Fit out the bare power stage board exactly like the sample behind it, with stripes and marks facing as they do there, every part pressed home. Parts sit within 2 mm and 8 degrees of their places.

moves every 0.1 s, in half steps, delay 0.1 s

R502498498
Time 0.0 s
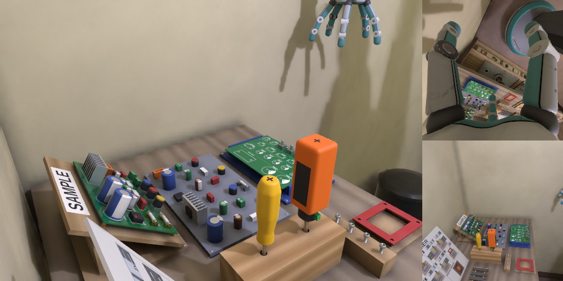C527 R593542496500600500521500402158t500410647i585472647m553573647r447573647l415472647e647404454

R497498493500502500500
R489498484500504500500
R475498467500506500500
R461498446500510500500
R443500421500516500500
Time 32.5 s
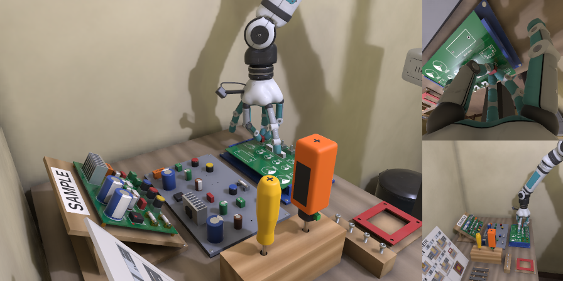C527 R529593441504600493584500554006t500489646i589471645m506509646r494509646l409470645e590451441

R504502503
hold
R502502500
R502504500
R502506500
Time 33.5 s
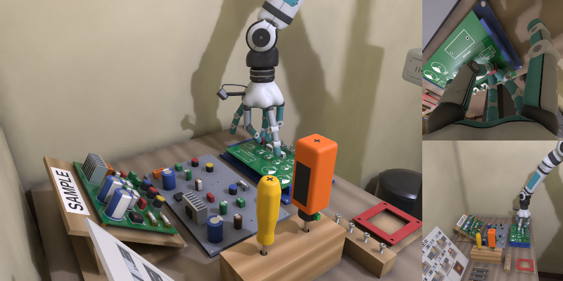C527 R530595442503600492584502554006t500490646i589471645m506509646r494509646l409470645e590452442

R502506500t500515491m491488492r509488492
R502510500t500521485i501499499m488483487r512483487
R502514500t500522484m487482486r513482486
R502516500i500500499
R502512500i499500500l501500500
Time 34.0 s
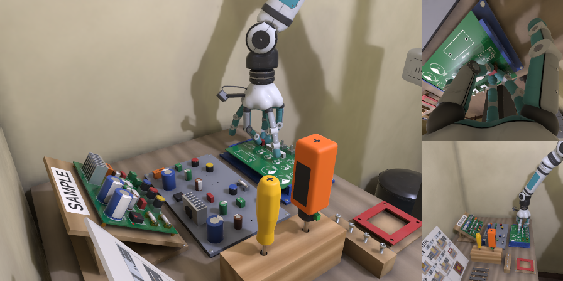C527 R529596442503600492584502554005t500490645i590471645m506509646r494509646l409470645e589452442

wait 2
R504506501t500511493m493491493r507490493
R504500501t500499500m500499500r500499500l499500500
R502500500m500501500r500501500
R502498500m500501500r500501500
R502482500t500500499r500501499
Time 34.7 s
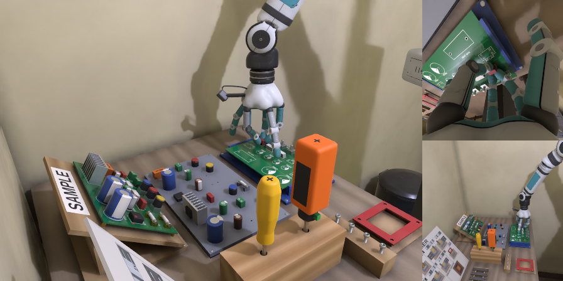C527 R529596442503600492584502554008t500488646i589471645m507510646r493510647l409470645e589452442

R496466497500498500500t500501499i502500499r500499499l499500499
R475454481500488500500t500498499m501502499r498502499
R450456463502476500500t500493501i510497495m504505500r496505500l490497494
R417472440504464503500t500492501i513496493l487496492
R394490424506454503500t500494501i516495490m504504501r497504501l487496492
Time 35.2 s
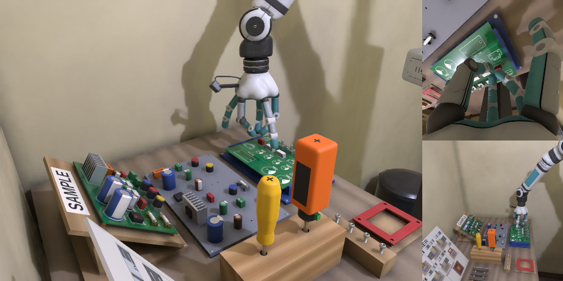C527 R524588437503600493579502561013t500486645i592470643m508512646r491512646l407470643e591450439

R385498416506448503500t500497501i514495490l488496491
R385500418505448505500i510497492l491497492
R396506424503452507500i506498495l493498494
R408514435503458507500
R439522456501472506500i502499498l498499498
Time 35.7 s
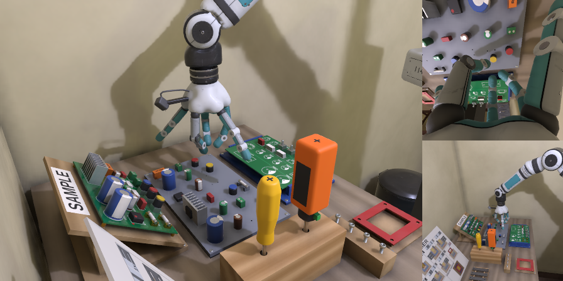C527 R493587416502600499543500590024t500480647i611464631m512516647r488516646l390464631e576468427

R469526478499484504500
R489520494
R498510500
hold
R502500502
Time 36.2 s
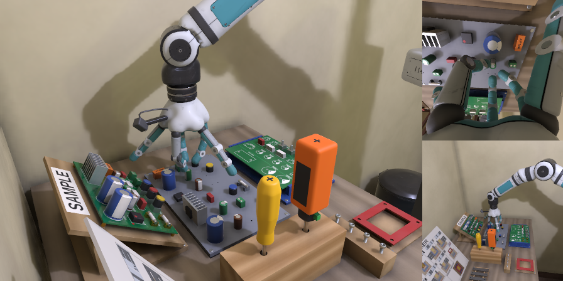C527 R484593409500600500529500596024t500480647i613463629m512516647r488516646l388463629e571478424

hold
hold
R502506502
R502514502
R502520502
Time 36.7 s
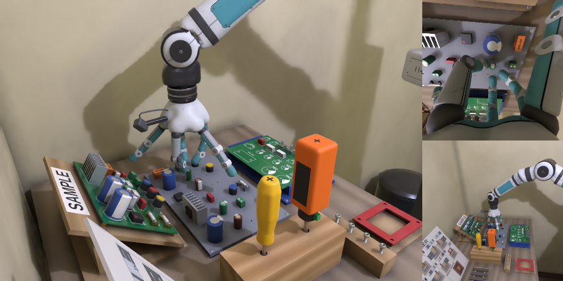C527 R484594409500600500529500596024t500480647i613463629m512516647r488516646l388463629e571479424

R502520502t500502500m499498500r501499500
R502514502t500505500m497496500r503496500
R502506502t500505500m497496500
Rt500505500m496495500r503496500
R502500500t500505500m496495500r503496500
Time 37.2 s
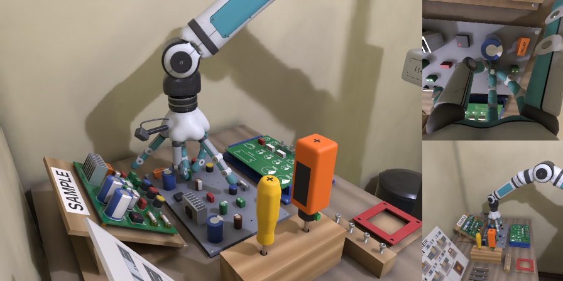C527 R484598409500600500530500596017t500484647i613463629m510513647r490514647l388463629e569481424

Rm496495500r503496500
Rt500505497m497496497r503496497
Rt500513491i497501502m492489491r507490492l503501503
Rt500521485i494502505m488484486r511484487l505502505
R502496502t500523484i494502505m488483486r512484487l506502505
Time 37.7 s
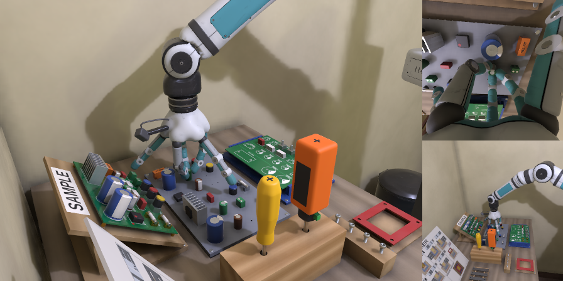C527 R484599409500600500530500596011t500486647i612464630m508510647r492511647l388464630e569481423

R502492502t500522485i494502505l506502505
R502486502i494502505l506502505
R502482502i494502505l506502505
R502474502i494502504l506502504
R508466503500494500500i494502504l506502504
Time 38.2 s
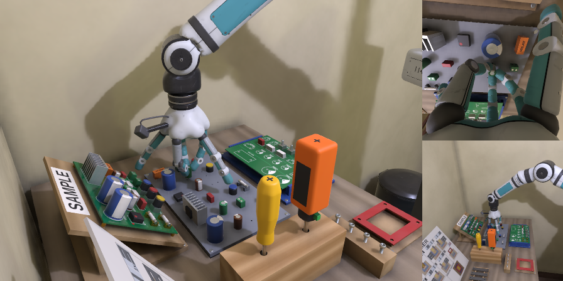C527 R484596409500600500530500596010t500487646i603467638m507510646r492511646l397466637e570480424

R531464506500474500500l506502504
R559466511500452500500i495502503l507502504
R587478516500426500500
R606492521500408500500
R616498523500400498500i497501501l503501501
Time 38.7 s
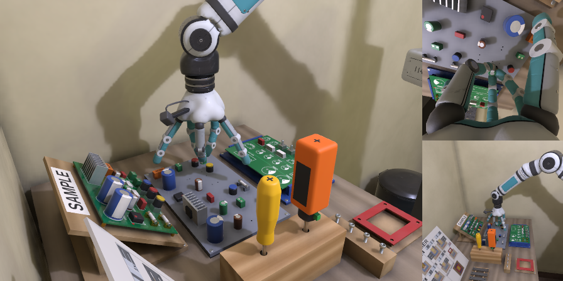C527 R496589411499600500494500600009t500487646i595469643m507510646r492511646l406469643e578466425

R620498524500396498500
R618498523500396498500i497501501l503501501
R614498522500400498500i497501501
R592500519500420498500
R559502511500450498500
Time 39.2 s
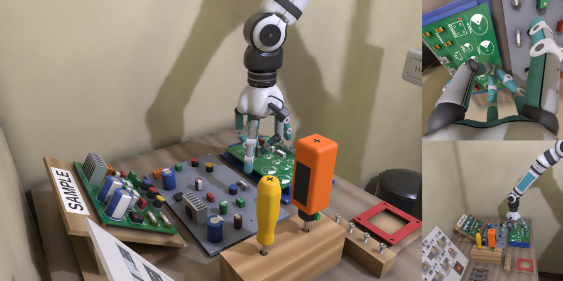C527 R527589417499600500415499552009t500487646i591471644m507510646r492511646l410471645e594449428

R528506505500474498500
R509512504
R504514503
R502508502
R500504502
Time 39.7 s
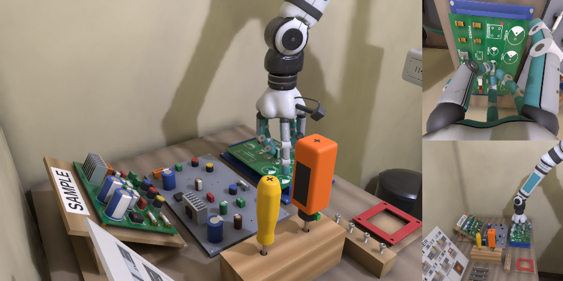C527 R535591418500600500404500529009t500487646i589471645m507510646r492511646l411471645e596447428

hold
hold
hold
R502498500500498502500
R502500500
R502502500498498500500
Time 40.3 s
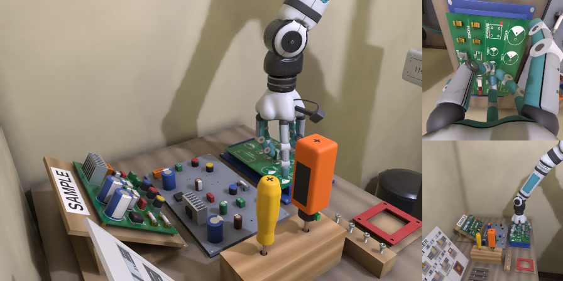C527 R535592418500600500404500529009t500487646i589471645m507510646r492511646l411471645e595447428

hold
R502502502
R502504502
R502508502
R502514502
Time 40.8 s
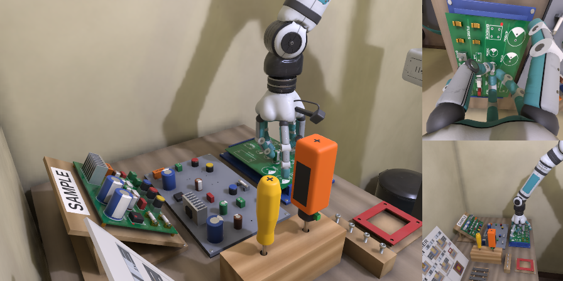C527 R535593418500600499404500528009t500487646i589471645m507510646r492511646l411471645e595448428

R502516502
R502518502
hold
hold
R502506502t500511493m494491494r506492494
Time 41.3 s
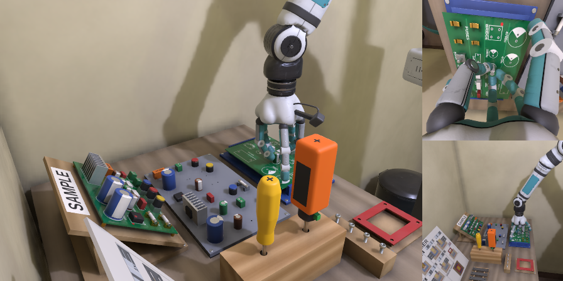C527 R535594418500600499404500528009t500487646i589471645m507510646r492510646l411471645e593449428

R502500502t500499500m500499500r500499500
R502500502m500501500r500501500
R502496502
R504484503t500500499m500501500r500501500
R502472502t500500499i502499499m501501499l498500499
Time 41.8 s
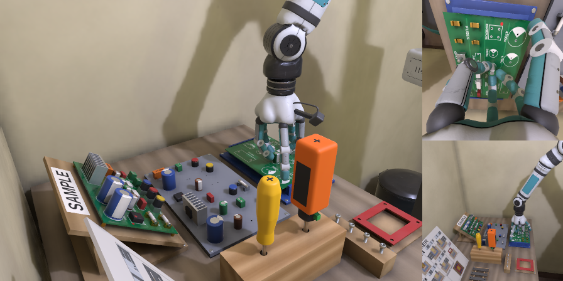C527 R535593418500600499404500528014t500485646i589471645m508512647r491512646l411471645e594448428

R489468502500496500500t500498499m502502499r498502499
R473472501500488500500i508497496m502503500r499502500l492497496
R437484503499472496500t500498501i512496493m502503501l488496493
R400494502499458492500i513496492r499501501l487496492
R380500503499450492500t500499501i512496491r499501501l488496491
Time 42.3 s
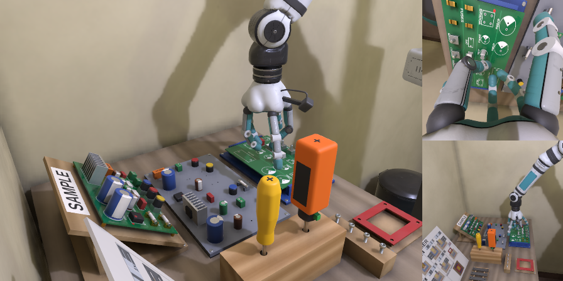C527 R525587418502600499401502513019t500482646i599468640m510514646r490514646l401468640e594448429

R375498504499446492500i510497493l490497493
R384498503501450492500i507498494l493497494
R396498504503456494500i505498496l495498496
R402498503503458496500i502499498
R410504502503462496500i503499497l496499497
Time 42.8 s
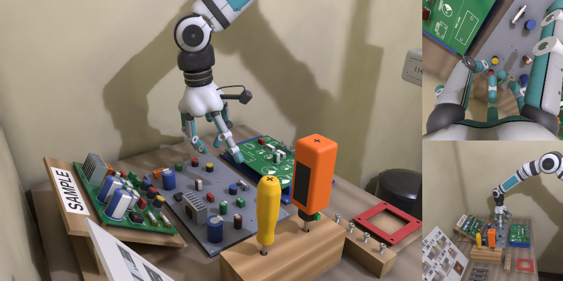C527 R493587419510599503406511467020t500482647i610464632m510515647r489515647l390464632e575470428

R418514502503466496500l498500498
R441524502500474498500l499500499
R471530501500488502500
R492524501500496502500l497499497
R500514500l497499497
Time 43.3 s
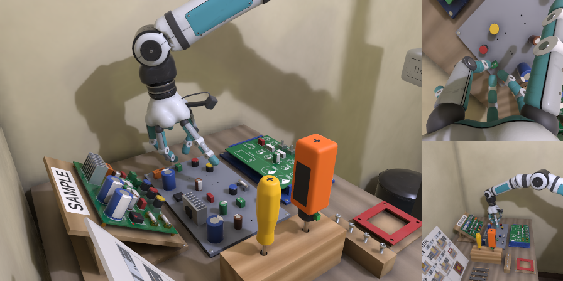C527 R477593419512599507417514447020t500482647i611464631m510515647r489515647l389464631e565493426

R500506500
Rl498499498
hold
R502498502
Rl500500499
R502502502l501500500
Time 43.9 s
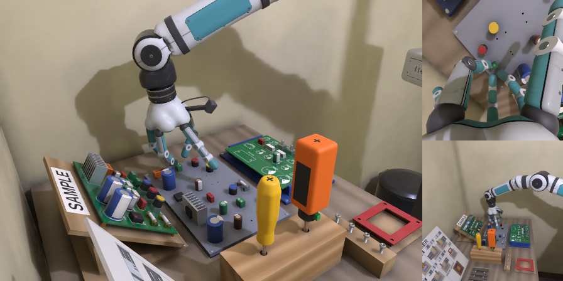C527 R477595419512599507417514446020t500482647i611464631m510515647r489515647l387463629e564495426

R502510500
R502518500l499500500
R502520500
R504516503t500503500m498497500r502497500
R504510503t500505500m497496500r503496500
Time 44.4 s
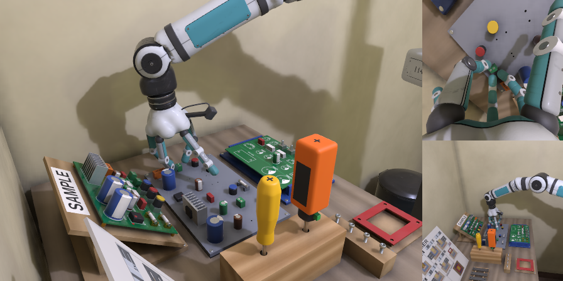C527 R477599419512599507417514446020t500482647i611464631m510515647r489515647l387463629e563498426

R502506502t500505500m497496500r503496500
Rt500505500m497495500r503495500
Rt500503498m498497498r502497498
Rt500509494i499500500m495493495r505493495l503501502
R502498500t500515490i496501503m492489491r508489491l506502505
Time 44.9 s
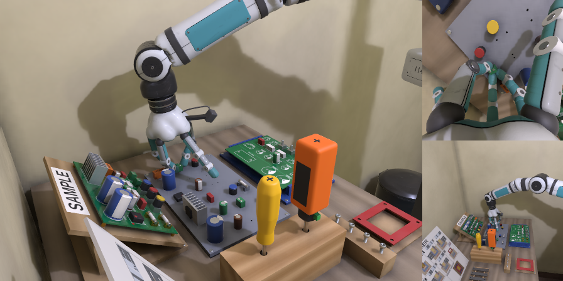C527 R477600419512599507417514446011t500486647i611464631m508511647r492511647l387464629e563499426

R502494500t500516490i494502505m492488491r509488491l506502505
R504488503t500516490i495502504m492488491r508487491l506502505
R504484503i497501502l506502505
R504478503500502500500i498500501m493488492l506502505
R506468503500506500500l506502504
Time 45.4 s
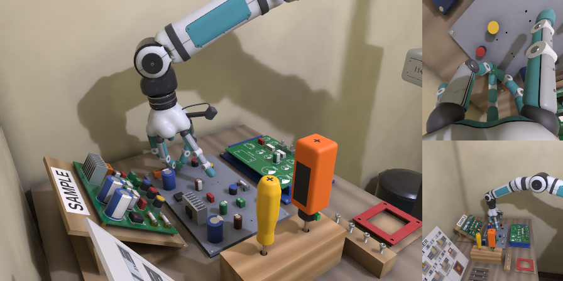C527 R477598419512599507417514447009t500487646i599468641m507510646r493510646l396466637e563497426

R513458506500518502500i502499499l506502504
R525452510500534502500l506502504
R538460517500552500500l507502504
R549480521500570500500
R561494525500588502500
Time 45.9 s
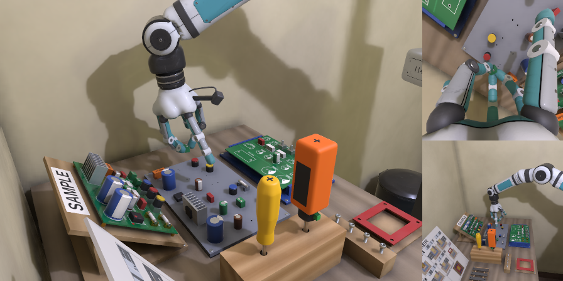C527 R483588421513599503404513476009t500487646i599467640m507510646r493510646l405469643e567485428

R572498529500602502500l503501501
R578498530500610502500
R579498533500614502500i499501500l503501501
R579498533502614500500
R579498533502614500500i498501501
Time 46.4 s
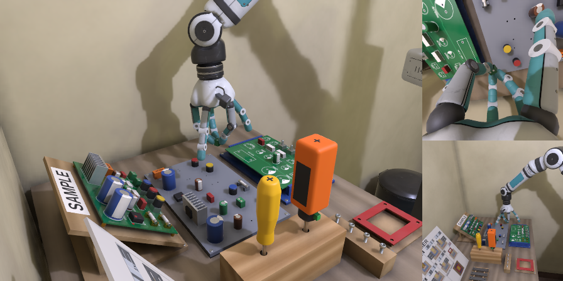C527 R503589429507599492428511569009t500488646i599468641m507510646r493510646l410471645e578465435

R578498530502614500500i495502503
R576498530502612500500i494502504r507487491
R574498528502608498500
R574498528502604498500
R568498527502598498500i499500500m494488492
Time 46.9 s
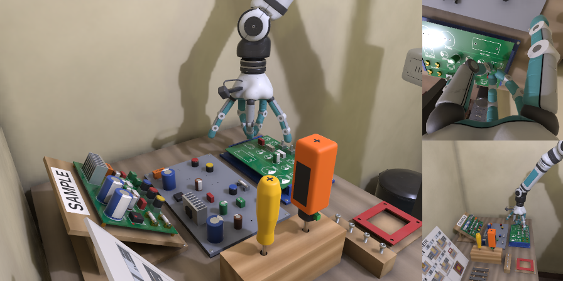C527 R524588437498600492525509596009t500487646i593470644m507510646r493510646l411471645e591450439

R559498523502586498500
R549500519502572498500
R538504513500554498500i499500500
R525510509500536498500i498501501
R513520504500518500500
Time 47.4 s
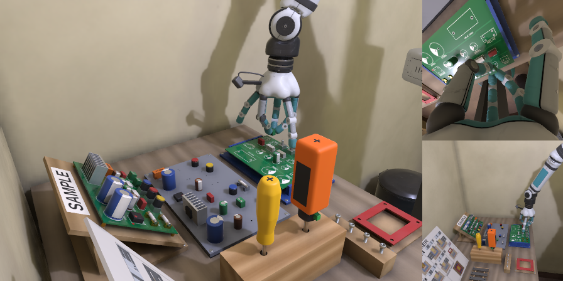C527 R537589442494600495581507559009t500487646i591470644m507510646r493510646l411471645e599444441

R508522503500506500500
R504514503
R502506500
R502502500
hold
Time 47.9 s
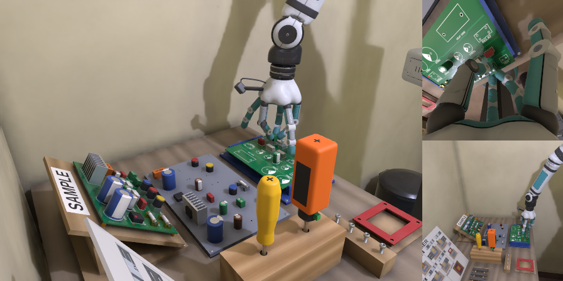C527 R538593443494600496584507554009t500487646i590471645m507510646r493510646l411471645e597445441

hold
R502502500495500503500
R504504501491502504500
R504502503493502503500
R502500502498500502500
R502502500
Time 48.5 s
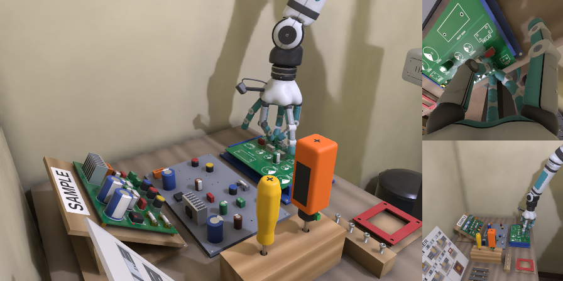C527 R538594443492599492584511553009t500487646i590471645m507510646r493510646l411471645e597446442

R502504500
R502504500
R502506502
hold
R502502500i499500500m495488492r506487492
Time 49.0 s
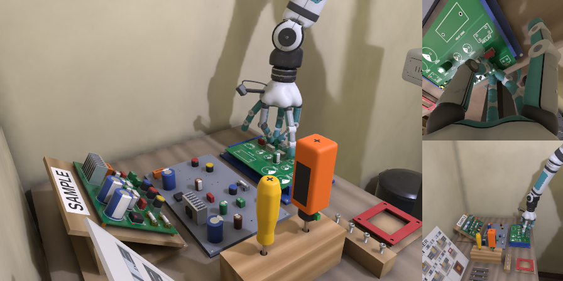C527 R538596443492599492584511553008t500487646i590471645m507510646r493510646l411471645e596446442

hold
hold
R502504500t500519488m493486491r507485490
R502508500t500523484m491483488r510482487
R502514500m491482488
R502518500
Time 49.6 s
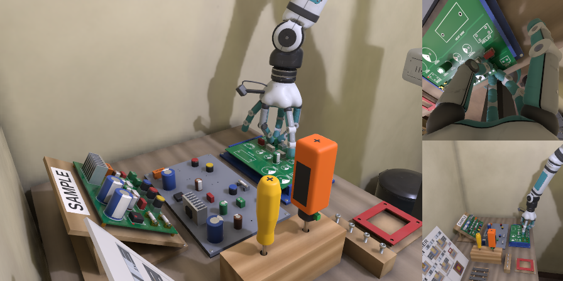C527 R538596443492599492584511553008t500488646i589471645m507510645r493510646l411471645e596447442

R502518500
Rm488483487r512483487
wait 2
R502508500t500512493m494491494r506491494
R502500500t500499500m500499500r500499500
R502500500m501500500r499500500
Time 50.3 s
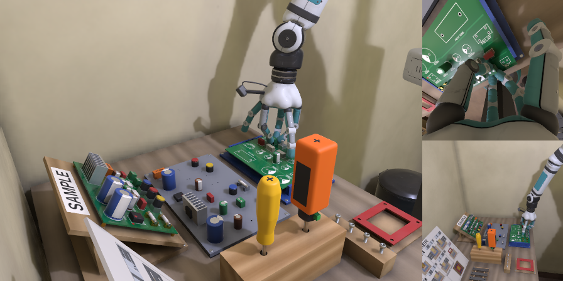C527 R538596443491599492584512553008t500488645i589471645m506510645r493510645l411471645e596447442

R502498500
R502484500t500500499m500500499r500500499
R500468498500498500500t500502499
R497456483500486500500t500498499m501502499r499502499
R495458460502470498500t500494500i508497496m504506500r496506500l492497496
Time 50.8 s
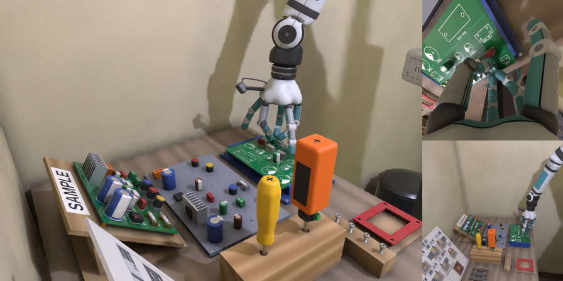C527 R538593442492599492584511554011t500486645i589471645m507511645r492511646l411471645e598445442

R486474422505442497500t500493501i515495491m505506501r496506501l487496492
R477490388505418497500t500495501i516495490r496505501l487496492
R475498369507402497500t500497501i514496490m503502501l487496491
R474500361506396499500i510497493r499501501
R475500357506394501500i507498494m501501501l493498495
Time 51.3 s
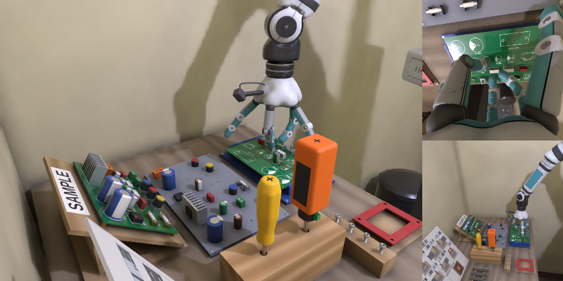C527 R533587419499600494537506593026t500479646i605466635m512517646r488517646l397467637e598445431

R476500364506396501500l494498495
R478512384504412503500i502499498
R484524410502432502500
R491532448500460502500
R498532479500484502500
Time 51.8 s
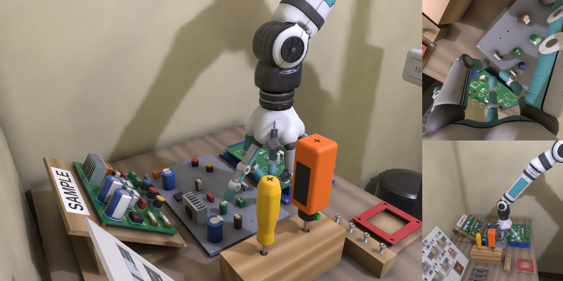C527 R527590385501600500452500588028t500478646i612464629m513518647r487518647l388464630e592454413

R500524498498496502500
R500512502
hold
hold
R502498502500500500500
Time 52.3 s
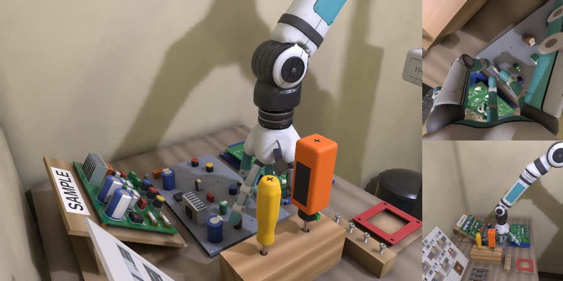C527 R526596382500600500446500584028t500478646i613463629m513518647r487518647l388464630e589458410

hold
R502500502
R502506502
R502514502
R502520502
R502520502t500501500m499498500r501498500
R502514502t500504500m497496500r503496500
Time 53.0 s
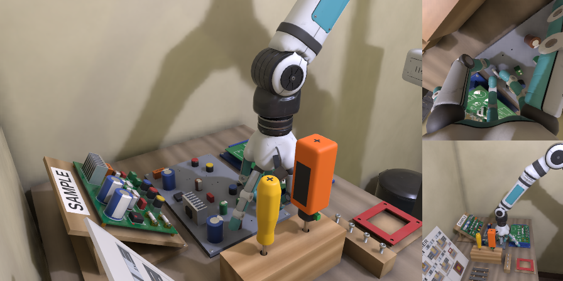C527 R526599382500600500446500584028t500478646i613463629m513518647r487518647l388464630e588459410

R502508502
Rt500501500m499499499r501498499
Rt500502499i497501503m498497498r502497498l503501502
Rt500502499i495502505m498498499l505501504
Ri494502505l505501504
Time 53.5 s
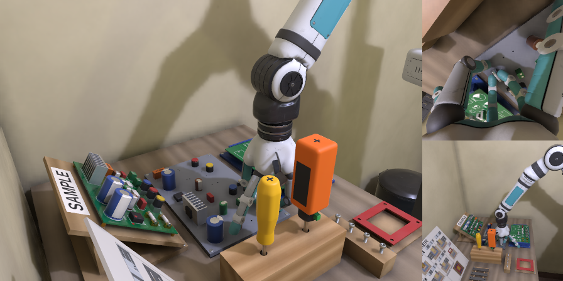C527 R526601382500600500446500584019t500482646i611464630m511514646r490513646l389464631e587461409

R502496502i497501503
R502492502l503501503
R502488502i498501501l503501503
R502484502i499500500l503501503
R501474506i499500500
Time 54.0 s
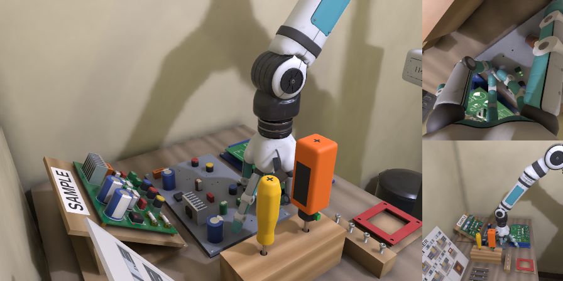C527 R526600382500600500446500584017t500483645i606466635m510513646r490512646l394465635e587460409

R501464514i498500501l500501500
R503460539i498501502l499500499
R507464564
R517478584l501500500
R528492590
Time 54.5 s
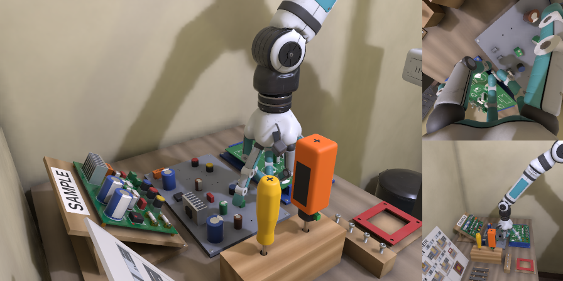C527 R527591392500600500446500584017t500483645i604466636m510513646r490512646l395466636e591454415

R543498577
R555498557
R569498535
R578498516
R573500501
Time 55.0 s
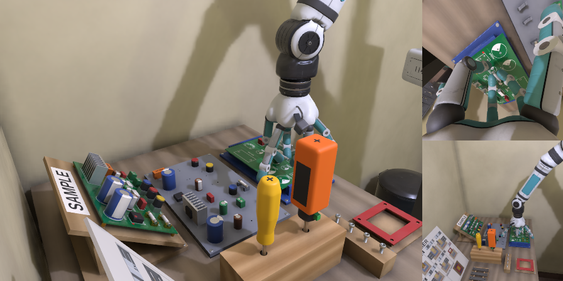C527 R542591408500600500446500584017t500483645i604466637m510513646r490512646l397466636e598446423

R558506492
R534514494
R514518499
R504514501
R502508500
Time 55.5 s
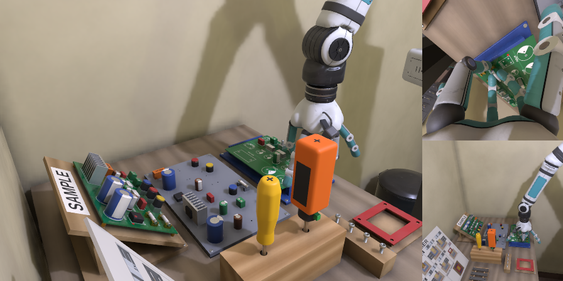C527 R552594407500600500446500584017t500483645i604466637m510513646r490512646l397466636e602443422

hold
hold
hold
R501500504500496500500
R501504506500492500500
R501504504
